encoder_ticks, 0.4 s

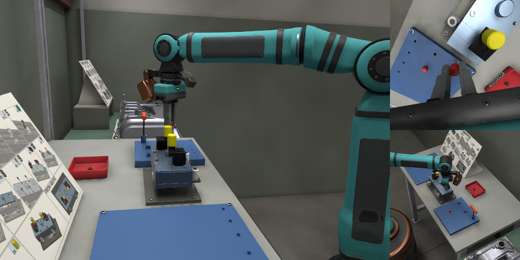R joints 19 -3 95 0 88 6, 594 -186 1039, 0 -1 -100, 42 91 0, 16. Camera 450 753 1241, 7 -97 -23, -100 -8 3
2266,2011,3129,2045,3047,2113,16

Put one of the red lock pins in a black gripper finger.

2205,2017,3062,2048,3110,2174,0
